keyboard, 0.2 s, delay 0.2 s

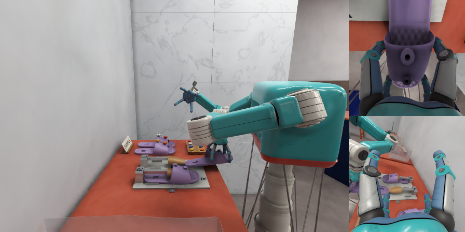R 70 142 1067, -25 10 -96, -88 40 27, 126, tips 0 -73 123, 72 0 123, 0 72 123, -72 0 123. L 224 410 880, 0 100 -1, -72 1 69, 114, tips 0 67 124, 57 0 126, 0 -60 126, -58 0 126. Base. Camera 468, 0 22 98, 100 0 0

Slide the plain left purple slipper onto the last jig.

L> a28 f5 j2 x15
